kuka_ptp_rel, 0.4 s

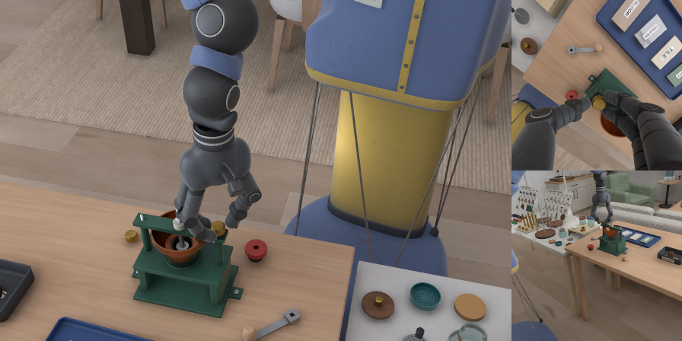R joints 136 16 -145 112 -40 28 -141, 724 -119 184, 0 0 -100, 73 -68 0, 21, tips 0 -22 176, 15 21 178, -15 21 178. Torso joints 583. Camera 1332 227 925, -68 -31 -67, -41 91 0

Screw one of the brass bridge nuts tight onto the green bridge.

PTP_REL {A1 -3.74, A2 4.02, A3 6.55, A4 -0.50, A5 -8.05, A6 -1.97, A7 -0.13}
GRIP(13.7)
SET_thumb({thumb_x 0.0, thumb_y 2.2, thumb_z -1.3})
SET_index({index_x 0.0, index_y -2.0, index_z -1.2})
SET_middle({middle_x 0.0, middle_y -2.4, middle_z -1.4})
